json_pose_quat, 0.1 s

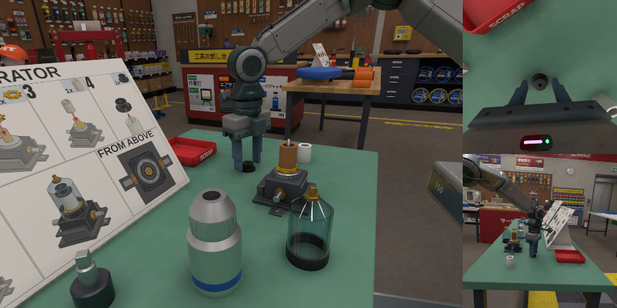R 617 -7 821, 0 -1 -100, -60 -80 1, 50. Camera 518 579 1085, 21 -90 -38, -98 -22 -3
{"arm": {"position": [0.617, -0.007, 0.821], "rotation": [0.005, 0.949, -0.316, 0.000], "gripper": 0.050}}

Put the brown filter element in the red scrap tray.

{"arm": {"position": [0.614, -0.003, 0.856], "rotation": [-0.022, 0.915, -0.402, 0.017]}}
